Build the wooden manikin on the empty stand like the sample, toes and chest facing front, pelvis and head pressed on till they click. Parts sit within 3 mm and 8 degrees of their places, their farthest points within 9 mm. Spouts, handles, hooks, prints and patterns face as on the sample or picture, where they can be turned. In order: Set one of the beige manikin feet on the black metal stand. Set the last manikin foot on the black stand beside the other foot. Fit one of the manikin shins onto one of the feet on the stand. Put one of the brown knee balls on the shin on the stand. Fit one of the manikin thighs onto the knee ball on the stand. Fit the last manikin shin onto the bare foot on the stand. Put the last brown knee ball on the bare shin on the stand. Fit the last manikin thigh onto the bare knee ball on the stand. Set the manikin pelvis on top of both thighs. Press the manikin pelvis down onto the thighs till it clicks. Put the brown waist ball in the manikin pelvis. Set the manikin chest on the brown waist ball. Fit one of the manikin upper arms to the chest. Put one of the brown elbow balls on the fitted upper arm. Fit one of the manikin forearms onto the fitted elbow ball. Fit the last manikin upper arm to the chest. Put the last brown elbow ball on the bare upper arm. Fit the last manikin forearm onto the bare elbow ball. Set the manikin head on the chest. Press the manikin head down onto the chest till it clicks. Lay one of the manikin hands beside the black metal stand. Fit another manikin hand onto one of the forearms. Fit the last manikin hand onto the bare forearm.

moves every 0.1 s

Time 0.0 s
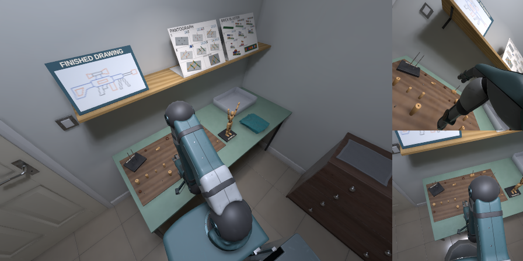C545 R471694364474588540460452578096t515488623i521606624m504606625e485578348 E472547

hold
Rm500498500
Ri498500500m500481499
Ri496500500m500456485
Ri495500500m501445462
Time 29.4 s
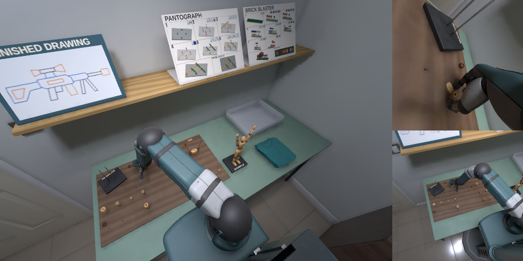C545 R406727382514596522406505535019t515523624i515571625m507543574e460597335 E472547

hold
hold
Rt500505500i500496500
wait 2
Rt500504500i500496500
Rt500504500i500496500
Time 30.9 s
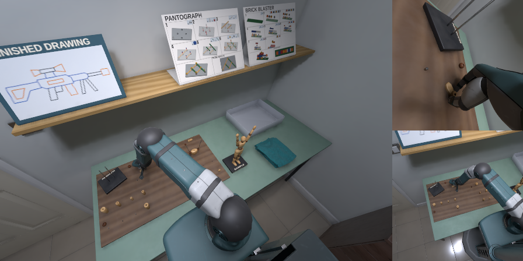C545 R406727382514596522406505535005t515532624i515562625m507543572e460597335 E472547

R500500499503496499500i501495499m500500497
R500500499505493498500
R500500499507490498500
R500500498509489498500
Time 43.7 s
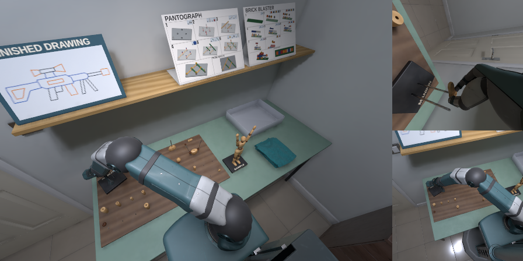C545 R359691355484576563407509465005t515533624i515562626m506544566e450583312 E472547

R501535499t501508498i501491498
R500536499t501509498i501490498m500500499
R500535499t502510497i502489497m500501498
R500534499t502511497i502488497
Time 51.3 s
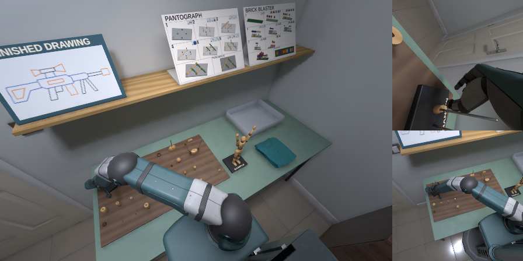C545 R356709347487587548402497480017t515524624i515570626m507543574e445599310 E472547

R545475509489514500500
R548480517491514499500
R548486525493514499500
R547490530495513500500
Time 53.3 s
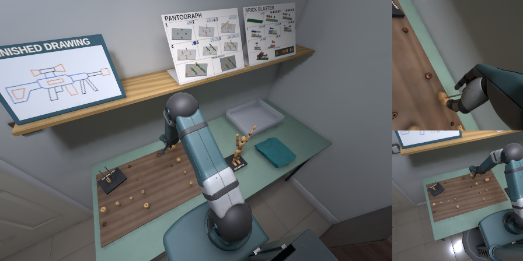C545 R453696409513598517432496573017t515524624i515570626m507543574e488567343 E472547

R543512537497516503500
R542516538496516503500
R539521538496516504500
R537525537496516504500
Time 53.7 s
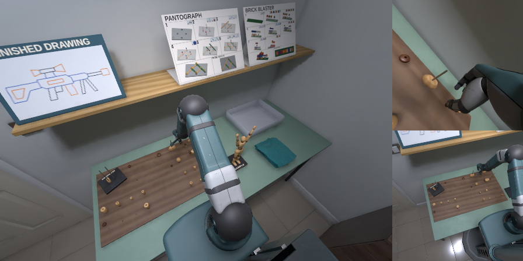C545 R470703424510599508452498588017t515524624i515570626m507543574e496575352 E472547

R535528536496516504500
R533529536496515505500
R531530535497514505500
R529529532497513504500
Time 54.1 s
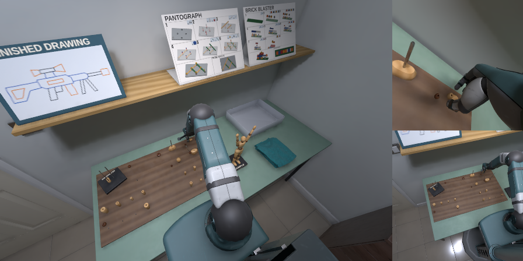C545 R483716439504600500472501596017t515524624i515570626m507543574e503590360 E472547

R524523526498511504500
R518517520499508503500
R510509511499505502500
R504503504
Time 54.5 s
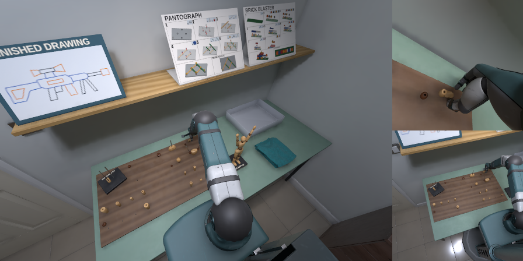C546 R489722445500600496482504598017t515524624i515570626m507543574e508601364 E472547

R501500500501500500500
hold
hold
R494504498500498500500t500498500i500502500
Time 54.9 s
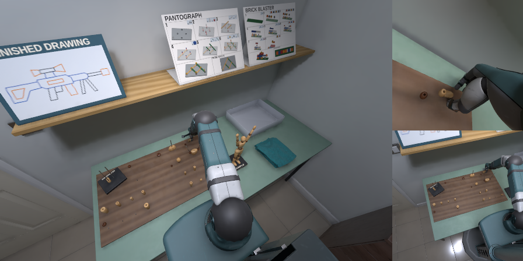C545 R489722445500600498482502598017t515524624i515570626m507543574e508601364 E472547

R488509496
R487512496500498500500
R490511497500498500500
R495507498
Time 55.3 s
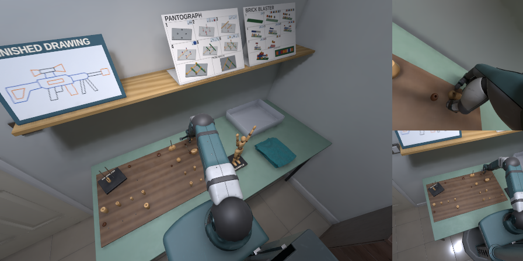C545 R484727444501600497479503598020t515522624i515571626m507543575e505605364 E472547

R498502499
hold
hold
Rt500505500i500494500
hold
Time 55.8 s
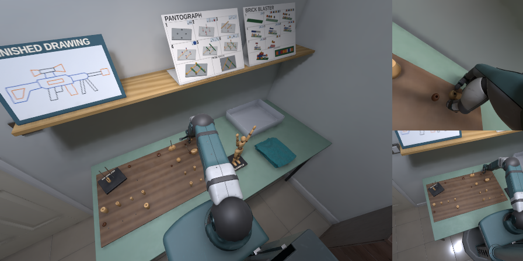C545 R484727444500600498479502598017t515524624i515570626m507543575e505605364 E472547

Rt500505500i500493500
Rt500504500i500493499
Rt500504500i500492499
Rt500504500i501493500
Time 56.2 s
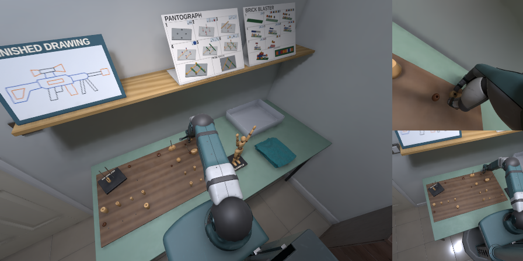C545 R484727444500600497479503598008t515530624i515563625m507543575e505605364 E472547

Rt500504500i501495500
Rt500500499i500498500
Rt500503499i500495498m500500498
Rm500500497
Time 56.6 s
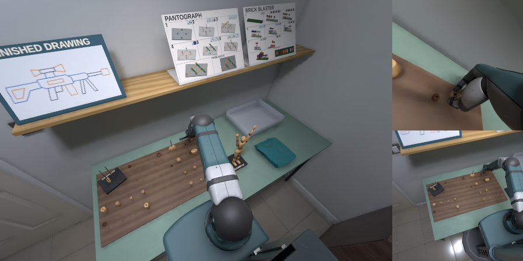C545 R484727444500600497479503598007t515530624i515561626m507544574e505605364 E472547

Rt500505499i501495498m500500497
Ri501496499m500500497
Rm500500497
hold
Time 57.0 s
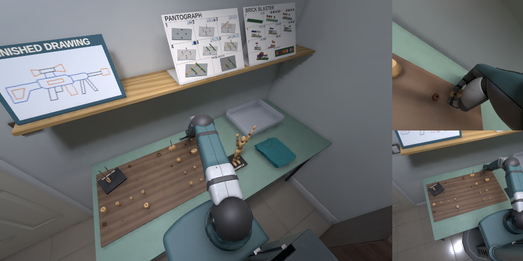C545 R484727444500600497479503598007t515530624i516560625m507544570e505605364 E472547

hold
R500500501500503502500
R501500501499506504500
R502500500499509506500
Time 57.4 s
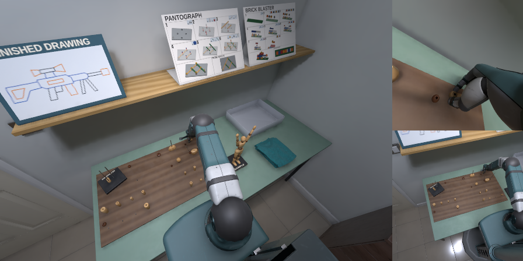C545 R484727444496600497485503599007t515530624i516560625m507544569e505605364 E472547

R502500500499512508500
R502500500500514510500
R502501499500515510500
R502501499500514510500
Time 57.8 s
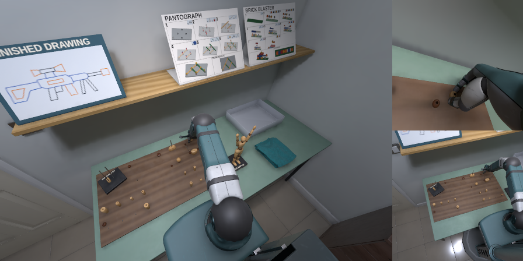C545 R484727444484599498502502600007t515530624i516561625m507544569e506605364 E472547

R502501499501514511500
R502501499502515511500
R502501499502513511500t502505499m500500499
hold
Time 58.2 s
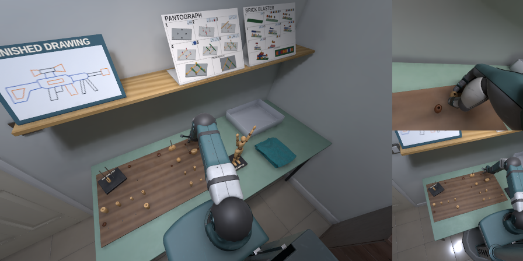C545 R484727444468595505522502597006t515531624i516561625m507544569e507605364 E472547

R501500500500501500500
R500500500499497497500
R499500500499495496500
hold
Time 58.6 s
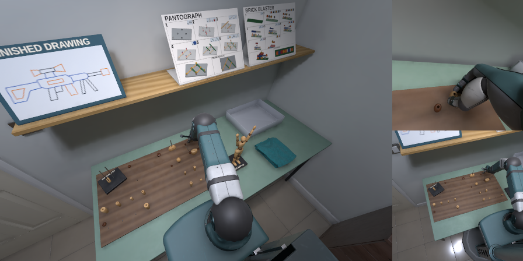C545 R484727444471595503519502598006t516531624i516561625m507544568e507605364 E472547

R500500500
hold
hold
R500499500
R500497500t500505499i500495499
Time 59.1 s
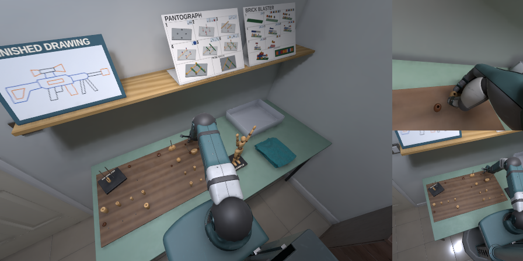C545 R484727444471596503519503598006t516531624i516561625m507544568e507604364 E472547

R500495501m500500499
R500494500
R500494500
R500494500
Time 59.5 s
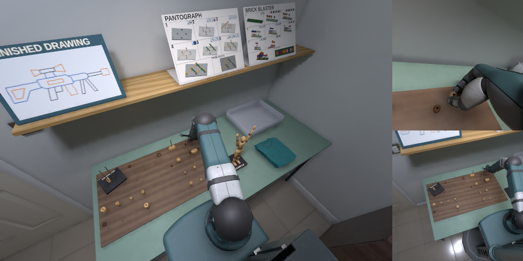C545 R484725444471596503519502598006t516531624i516560626m507544568e507602364 E472547

R500496500
hold
hold
R495493494500498500500
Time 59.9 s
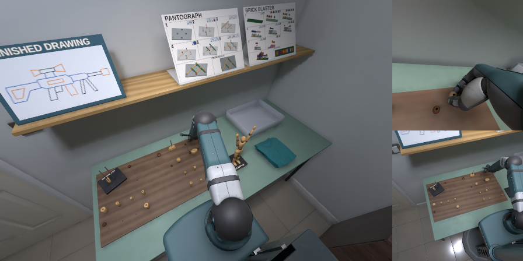C545 R484724444471596503519503598006t516531624i516560626m507544567e507601364 E472547

R490485486500497500500
R482481476500496500500
R476480467500494500500
R471479461499493500500t500506499i501494499
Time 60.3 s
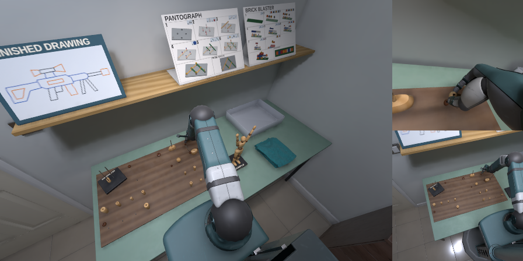C545 R478716434471596502513502599006t516531624i516560626m507544567e503591360 E472547

R469478459499493500500t499507498i501493498m500500499
R467478458500492500500t499508498i501492497m500501498
R467478458500491500500t500508498i501491497m500500497
R467477458499491500500t501510498m500500497
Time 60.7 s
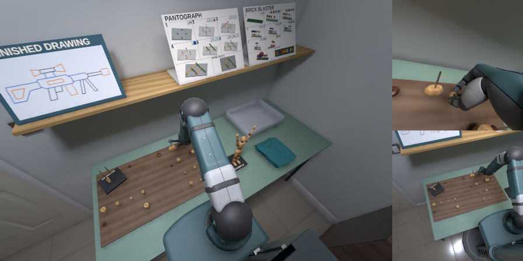C545 R465707417471596499502502600005t515532624i516559625m507544566e496578353 E472547

R466477458499491500500t501511497i502490497m500501498
R465479458499491500500m500501498
R463480460499490500500t501510497
R460481462499489500500
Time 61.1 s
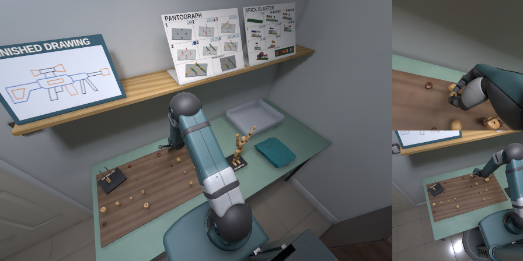C545 R451698399472596494488502599005t515532624i516560626m507545563e489567343 E472547

R457482464500489500500
R453484467500489500500
R451486471500489500500
R448488474500489500500
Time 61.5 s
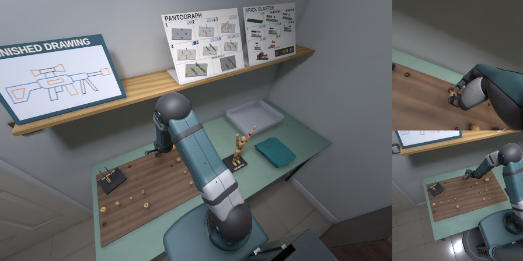C545 R433691386473596490472502596005t515532624i516560626m507545563e482562334 E472547

R447489477500489500500
R445492479499490500500
R444493482499490500500
R444494484500491500500
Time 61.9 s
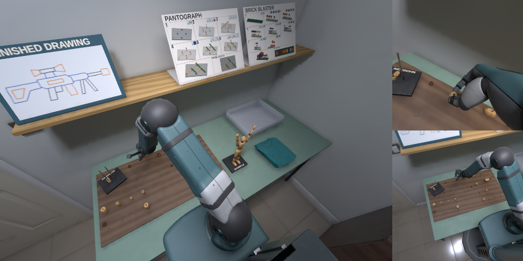C545 R410687377475596485457503590005t515532624i516560626m507545563e473563328 E472547

R444494485500491501500
R445495484500492501500
R445494485500492501500
R446494486500493501500
